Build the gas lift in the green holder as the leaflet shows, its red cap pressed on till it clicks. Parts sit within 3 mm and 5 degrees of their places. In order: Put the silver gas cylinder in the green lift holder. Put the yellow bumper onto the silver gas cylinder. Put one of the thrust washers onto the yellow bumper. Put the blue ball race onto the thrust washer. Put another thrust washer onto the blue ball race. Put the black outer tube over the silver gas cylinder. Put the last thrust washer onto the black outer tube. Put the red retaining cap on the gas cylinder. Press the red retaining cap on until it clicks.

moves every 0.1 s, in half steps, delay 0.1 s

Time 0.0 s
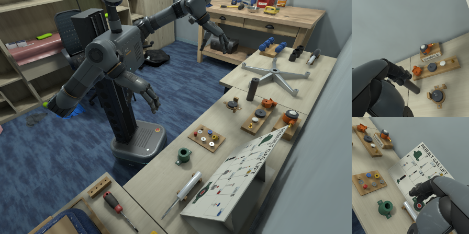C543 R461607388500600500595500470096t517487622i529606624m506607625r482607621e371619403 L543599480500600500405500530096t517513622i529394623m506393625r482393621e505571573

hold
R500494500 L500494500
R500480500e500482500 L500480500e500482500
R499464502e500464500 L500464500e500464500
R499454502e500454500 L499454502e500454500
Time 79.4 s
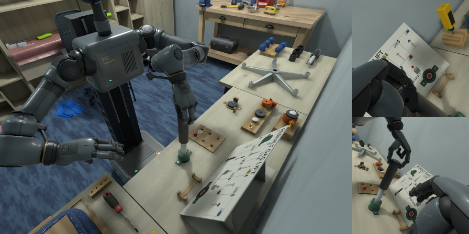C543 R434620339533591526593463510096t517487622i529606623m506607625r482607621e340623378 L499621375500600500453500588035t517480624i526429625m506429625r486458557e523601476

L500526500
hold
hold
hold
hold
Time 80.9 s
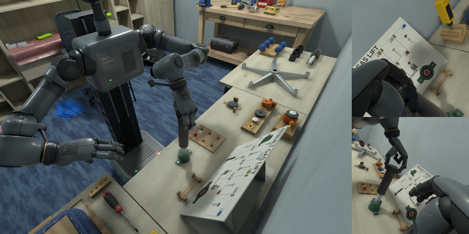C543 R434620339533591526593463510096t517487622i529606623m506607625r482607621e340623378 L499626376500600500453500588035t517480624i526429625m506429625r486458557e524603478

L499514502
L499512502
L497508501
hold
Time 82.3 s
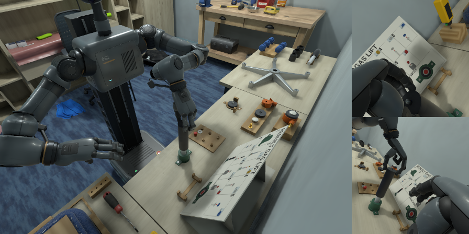C543 R434620339533591526593463510096t517487622i529606623m506607625r482607621e340623378 L499624376500600500453500588043t517484624i526424625m506425625r487458557e524602477

L502474501i501492500r500501505
Lt500503500r500501505
L500500500r500501505
hold
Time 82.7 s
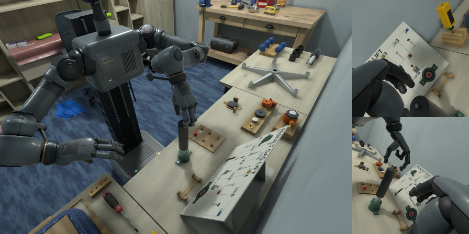C543 R434620339533591526592463510096t517487622i529606623m506607625r482607621e340623378 L499619376500600500453500588060t516492624i527415625m506415625r487459564e524600477

hold
Lt500502500i500497500m500505498
Lt500509500i501490500m500519490
Lt500516500i501484500m500537471
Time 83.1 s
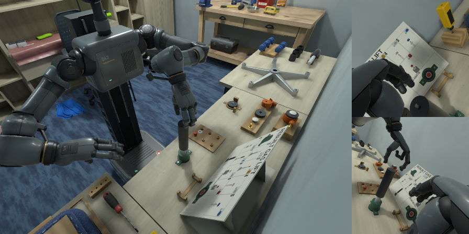C543 R434620339533591526592463510096t517487622i529606623m506607625r482607621e340623378 L499619376500600500453500588061t516495624i527411625m506423621r487460566e524600477

Lt501518498i502484498m500534458
Lm500519463
Lm500505480
hold
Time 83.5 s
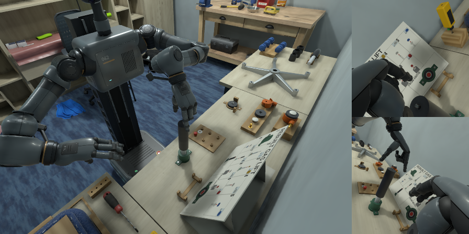C543 R434620339533591526592463510096t517487622i529606623m506607625r482607621e340623378 L499619376500600500453500588068t517512622i529399625m506456577r487460566e524600477

Lm500500498
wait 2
L513514517t500490502i500503500
L525528538500498500500t499485501i499508500
L536540555500496500500t499484497i499509499
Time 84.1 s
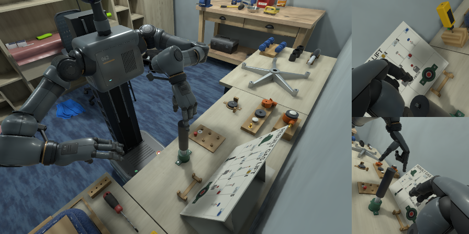C543 R434620338533591526592463510096t517487622i529606623m506607625r482607621e340623378 L501621379501600500453500588061t517507623i528403626m506456575r487460566e525602481

L542548566t500489493e519518579
L544554569498496499500t501489486i500507492
L543556570t500489487i499511486
L542558568500496500500t500489491i499511485
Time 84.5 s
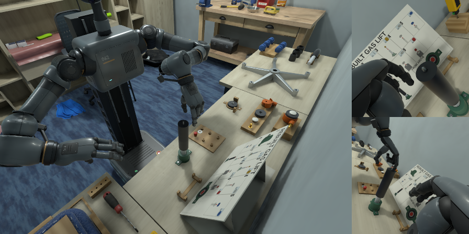C543 R434620339533591526592463510096t517487622i529606623m506607625r482607621e340623378 L510632393501600499450501587036t518488613i527415621m506456575r487460566e528607500

L540562567500494500500t500491497i499510491
L535568563500494500500t500497499i499508497
L530572559500496500500t500497500i500504500
L523580555498494499500t500499499i500501499
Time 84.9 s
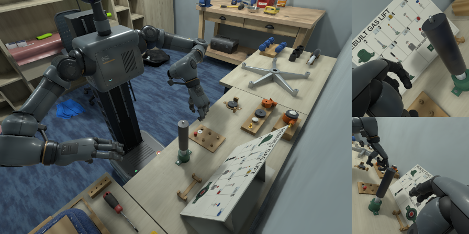C543 R434620339533591526592463510096t517487622i529606623m506607625r482607621e340623378 L518646407501600499447502585021t517480608i526428609m506456575r487460566e527610518

L517584548498494499500t501493499i500505498m500500498r500500498
L511586540498494499500t500499500i500502500m500501500r500500501e482518545
L510586531t500498499i500505499m500500499r500500499
L506572519500498500500t499502500i500499501m500500501r500500501
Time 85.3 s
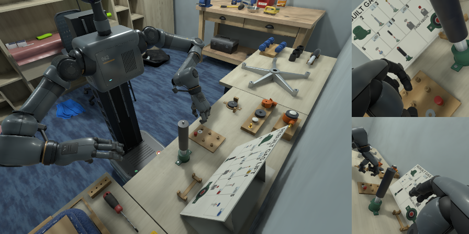C543 R434620339533591526592463510096t517487622i529606623m506607625r482607621e340623378 L521664417501600497444503583015t518476607i526431608m506457574r487460566e523615529

L501552509
L499528502t500502501
L500508500
hold
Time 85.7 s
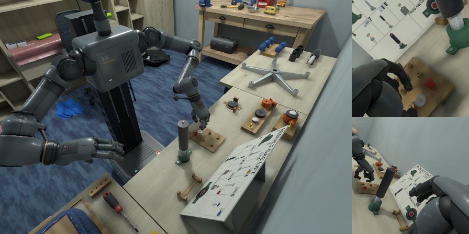C543 R434620339533591526592463510096t517487622i529606623m506607625r482607621e340623378 L522674418501600498443503582017t517477607i526430609m506456575r487460567e521618530

hold
hold
L508512488
L514526479
L510534482
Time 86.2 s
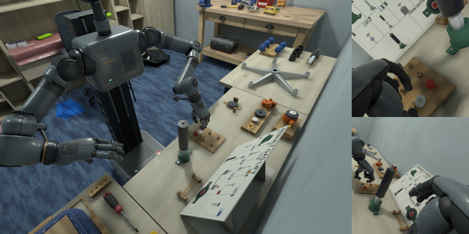C543 R434620339533591526592463510096t517487622i529606623m506607625r482607621e340623378 L523676417501600498443503582018t518477608i526430609m506456575r487460567e521620527

L505534491
L503530497498498499500
L500524500
L499516502500500500500
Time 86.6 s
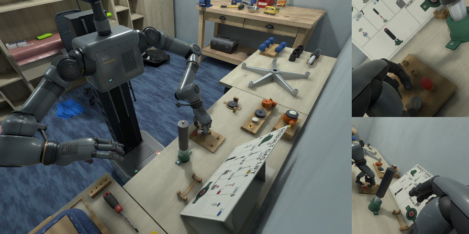C543 R434620339533591526593463510096t517487622i529606623m506607625r482607621e340623378 L524682415501600497443503582018t518477608i526430609m506456575r487460567e520624526

hold
hold
Lt500495500i500505500
hold
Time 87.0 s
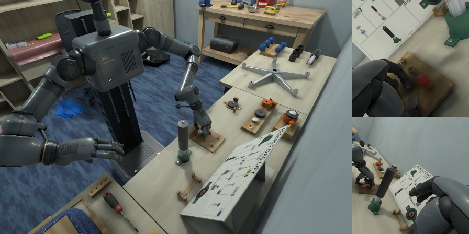C543 R434620339533591526592463510096t517487622i529606623m506607625r482607621e340623378 L524684415501600497443503582017t518477607i526431609m506456575r487460567e520624526

Li500505500
Li500505500
Lt500498500i500505500
Lt500498500i500505500
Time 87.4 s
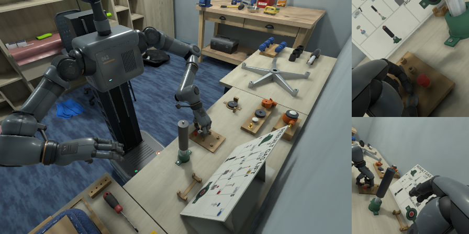C543 R434620339533591526592463510096t517487622i529606623m506607625r482607621e340623378 L524684415501600497443503582009t518473607i525438609m506456575r487460567e520624526

Lt500497500i500505500
Lt500499500i500502499
Lt500497499i500503498m500500497r500500497
Li500503497
L500498500t500496499i499506498m500500497r500500497
L500490500m500500497r500500497
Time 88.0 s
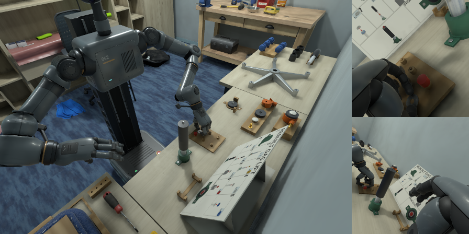C543 R434620339533591526592463510096t517487622i529606623m506607625r482607621e340623378 L524684415501600497443503582008t518472608i525439609m506456572r487460564e520624526

L500484500
L500482500i500505497m500500497r500500497
L500478500e509484499
L500470500m500500497r500499498
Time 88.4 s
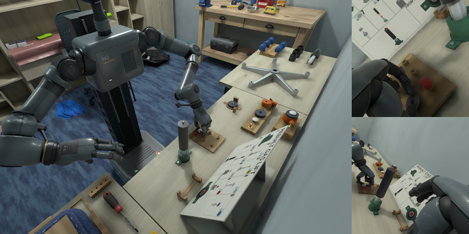C543 R434620339533591526592463510096t517487622i529606623m506607625r482607621e340623378 L524680415502600497443503582008t517472608i525439610m506456569r487460561e521622526

L499454497
L501430496
L503414492m500499498r500499499
L504404489
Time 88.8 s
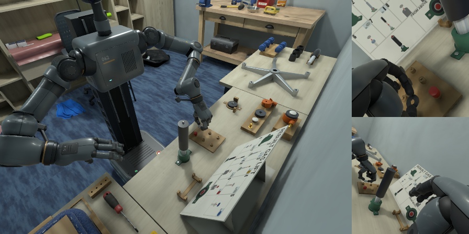C543 R434620339533591526593463510096t517487622i529606623m506607625r482607621e340623378 L524668415502600497443503582008t517472608i525439610m506456566r487459559e523616526

L500402481
L495402473e520460467
L484408462
L474412455
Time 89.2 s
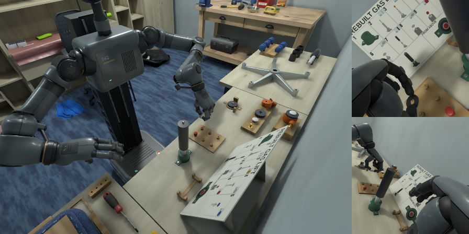C543 R434620339533591526593463510096t517487622i529606623m506607625r482607621e340623378 L524647410502600497443503582008t517472608i525439610m506455565r487458558e527608519

L467420448
L463424442
L460432439
L459438437
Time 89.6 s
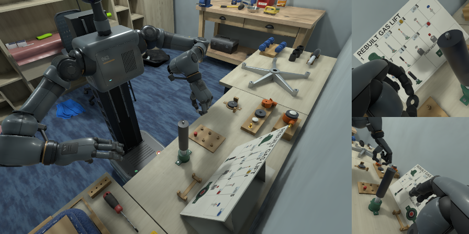C543 R434620339533591526593463510096t517487622i529606623m506607625r482607621e340623378 L516630398502600497443503582008t517472608i525439610m506455565r487458558e529605501

L459452437
L461470435
L468486442
L473496450e486486449
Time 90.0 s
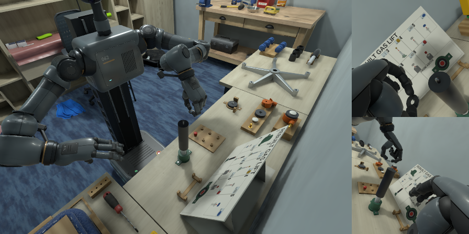C543 R434620339533591526593463510096t517487622i529606623m506607625r482607621e340623378 L508621384501600497443503582008t517472608i525439610m506455565r487458558e526602484

L482500466e490494469
L492500487e496498488
hold
hold
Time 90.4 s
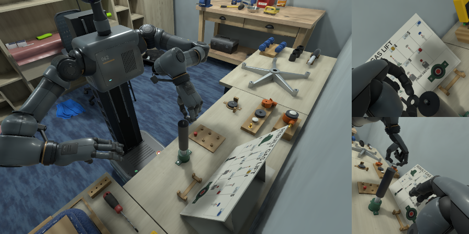C543 R434620339533591526593463510096t517487622i529606623m506607625r482607621e340623378 L504621378502600497443503582008t517472608i525439610m506455565r487458558e525601480

hold
hold
hold
L500502500
hold
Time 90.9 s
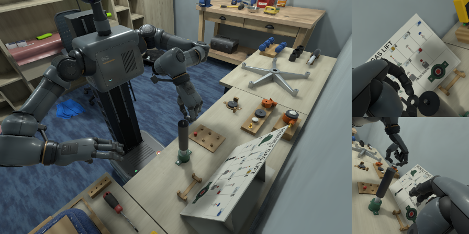C543 R434620339533591526592463510096t517487622i529606623m506607625r482607621e340623378 L505621378502600497443503582008t517472608i525439610m506455565r487458558e525601480

hold
hold
L487502493504500501500
L477506488507500505500
L478512490t501495497
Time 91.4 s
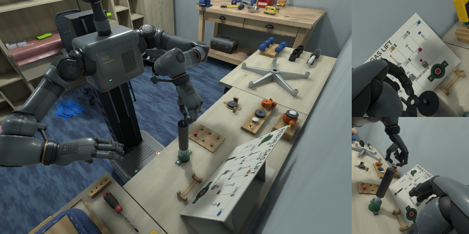C543 R435620339533591526593463510096t517487622i529606623m506607625r482607621e340623378 L503622377500600499443501582008t517472608i525439610m506455565r487458558e524601477

L489516494502500501500
L496518499
L499516502
L499512502
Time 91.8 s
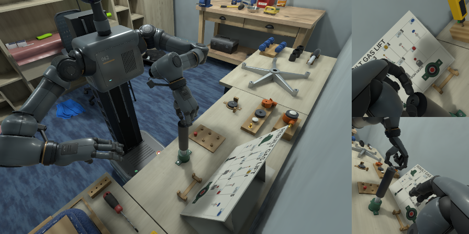C543 R434620339533591526593463510096t517487622i529606623m506607625r482607621e340623378 L501625376500600501443499582008t517472608i525439610m506455565r487458558e523602476

L500504500
hold
hold
L502502501t501497498i500504498
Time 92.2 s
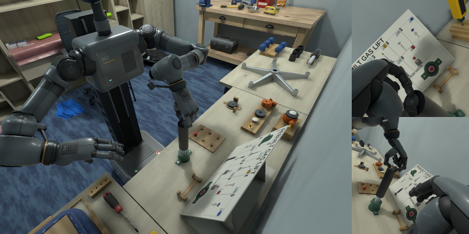C543 R434620339533591526592463510096t517487622i529606623m506607625r482607621e340623378 L500626376500600500443499582008t517472608i525439610m506455565r487458558e523603477

Lt500499500i500501500
L500502500t500501500i500499500
L500498500t500502500
L503484503t500503500i500497500
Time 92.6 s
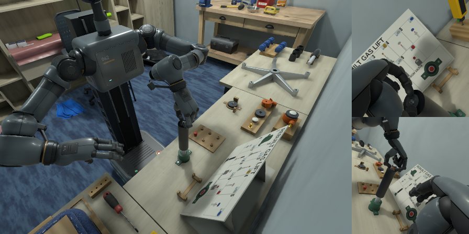C543 R434620339533591526592463510096t517487622i529606623m506607625r482607621e340623378 L501627376500600500443499582010t517473608i525438610m506455565r487458558e523603477

L507468505t500504500i501494500m500500502r500501502
L507462505t500506500i501491500m500501505r500501505
L508466503t500503500i501494499m500500506r500501505
L506480502m500500506r500501505
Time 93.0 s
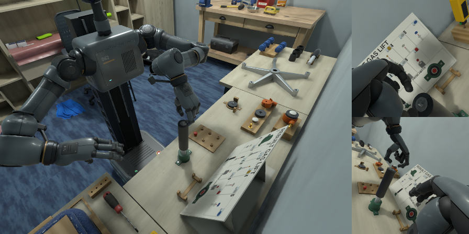C543 R434620339533591526592463510096t517487622i529606623m506607625r482607621e340623378 L502620377500600500443499582019t517478608i526430609m506456569r487459563e524600476

L502494501m500500505
Lr500500502
Lr500500501
Lm500500501r500500501
Lt500502504i500496506
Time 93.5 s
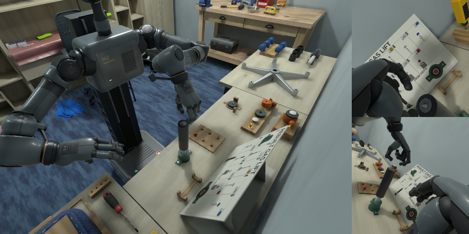C543 R434620339533591526592463510096t517487622i529606623m506607625r482607621e340623378 L503619377500600500443499582019t517478608i526430609m506456574r487460566e524599476

Lt499511512i501486514
Lt499524515i502474515
Lt500528509i502472507
Lt501523502
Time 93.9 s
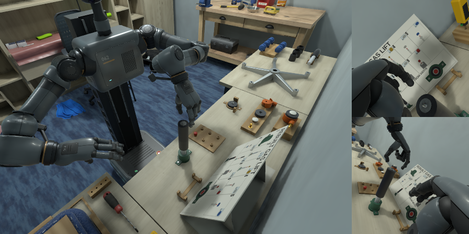C543 R434620339533591526592463510096t517487622i529606623m506607625r482607621e340623378 L502619377500600500443499582055t516500623i528402625m506456575r487460566e524599476

Li501492499
hold
hold
hold
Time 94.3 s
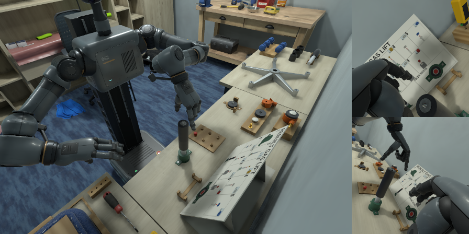C543 R434620339533591526592463510096t517487622i529606623m506607625r482607621e340623378 L502619377500600500443499582070t517512622i529396624m506456575r487460566e524599476

L506520519t500495501i500502500
L514542539t499488502i499507501
L522558557t500483501i499511500
L525568566498502499500t500487500i499508499
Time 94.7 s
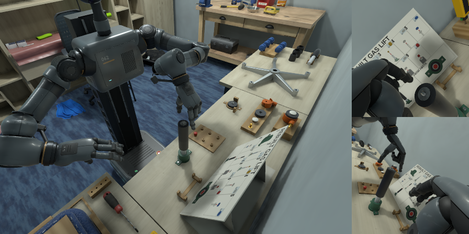C543 R434620339533591526592463510096t517487622i529606623m506607625r482607621e340623378 L505627384500600500443500582054t517501624i528405627m506456575r487460566e526604485

L526576571t500490499i500505498e513532594
L525578573498500499500t500489500i500506499e508524596
L525576573t500486500i499511500
L524576570498500499500t500487500i499513500
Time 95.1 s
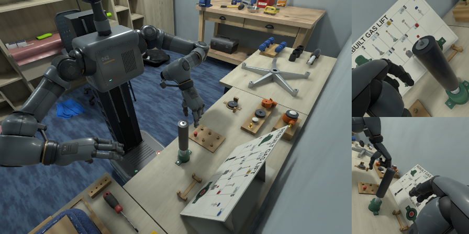C543 R434620339533591526592463510096t517487622i529606623m506607625r482607621e340623378 L511643400500600498443501582034t517486623i527415625m506456575r487460566e528610506

L522578563t500491500i499512500
L521580554t500494500i499512500
L513570534501500498500t500497499i499508499m500500499r500500499
L505554517t500503500i500501500m500501500r500500501
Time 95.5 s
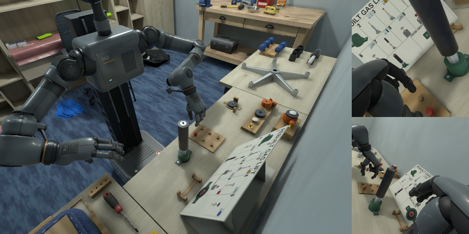C543 R434620339533591526592463510096t517487622i529606623m506607625r482607621e340623378 L515660411501600498444502583017t517476623i526430625m506456575r487460566e525614521

L501530504t500499500i500501500m500500501
L500510500t501489498i499512497m500500499r500500499
Lt500499500i500501500m500499500r500500499
Lt500496499i500504499m500500499
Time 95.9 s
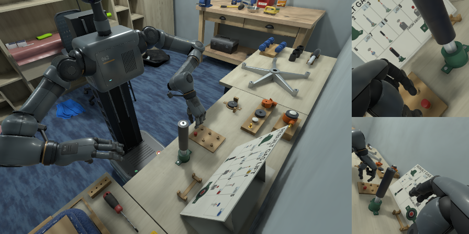C543 R434620339533591526592463510096t517487622i529606623m506607625r482607621e340623378 L515663412501600498444502583008t518471622i525437623m506456574r487460566e524616521

Lt499504501i500495501m500500501r500500501
Li500497501
hold
hold
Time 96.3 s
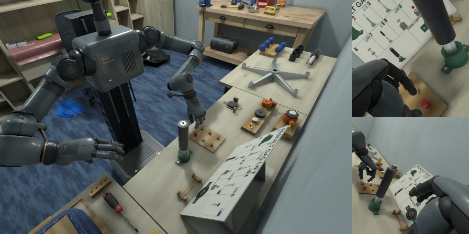C543 R434620339533591526593463510096t517487622i529606623m506607625r482607621e340623378 L515663412501600498444502583015t517475623i525432625m506456575r487460567e524616521

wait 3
L508520490498500499500
L513538481e496514486
L512546483
L508542490
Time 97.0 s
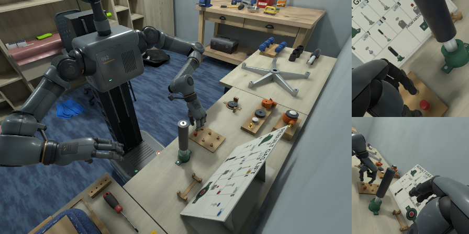C543 R434620339533591526593463510096t517487622i529606623m506607625r482607621e340623378 L516669409502600497444503583015t517475623i525432625m506456575r487460567e524618519

L503540497
L501530498
L500518500
hold
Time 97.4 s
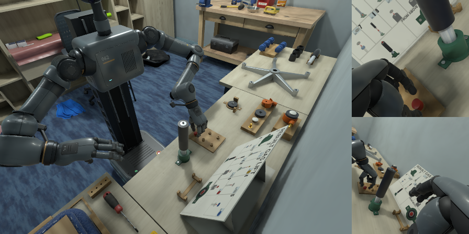C543 R434620339533591526592463510096t517487622i529606623m506607625r482607621e340623378 L517676408502600497444503583015t517475623i525432625m506456575r487460567e522622518

hold
hold
L497498501t500495500i499505500
hold
L497498501i499505500
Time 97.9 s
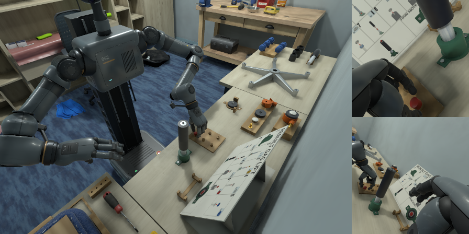C543 R434620339533591526592463510096t517487622i529606623m506607625r482607621e340623378 L517676408502600497444503583011t517473623i525434625m506456575r487460567e522622519

Lt500496500i499505500
Li499505500
Lt500497500i499506500
Li500503499m500500499r500500499
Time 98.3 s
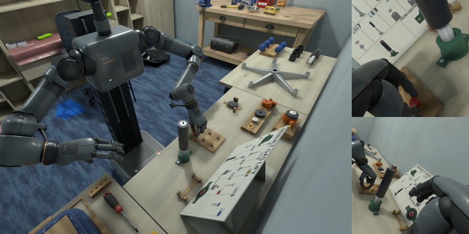C543 R434620339533591526592463510096t517487622i529606623m506607625r482607621e340623378 L516676408502600497444503583006t517470624i525439626m506456575r487460567e522622519

Lt501495499i500505498m500500497r500500497
hold
L500498500t501493498i499507498m500500497r500500497
L500484500m500500497r500500497
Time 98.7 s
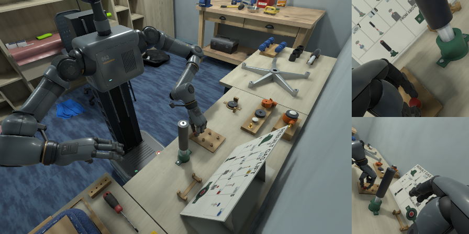C543 R434620339533591526592463510096t517487622i529606623m506607625r482607621e340623378 L516676408502600497444503583005t516469624i525440625m506456572r487460564e522622519

L500466500m500500497r500500497
L499444497
L498426495t502494499m500500497r500499498e515468493
L491412482e519464477
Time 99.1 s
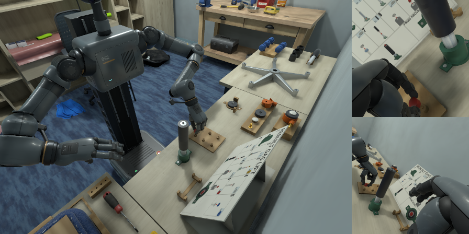C543 R434620339533591526592463510096t517487622i529606623m506607625r482607621e340623378 L516667408502600497444503583004t516469623i525441625m506456569r487460561e525617518

L487402470e518468462
L485400465e515470452
L484400462e513468445
L482400462e510468442
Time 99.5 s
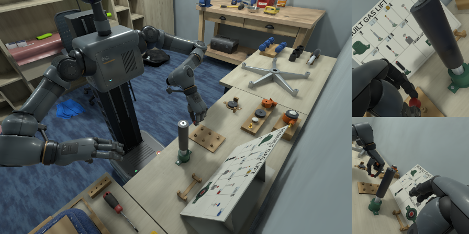C543 R434620339533591526593463510096t517487622i529606623m506607625r482607621e340623378 L514646402502600497443503582004t516469624i525441625m506456567r487459560e528610508

L484402462e507464439
L484402460e505460438
L481408457
L476432447
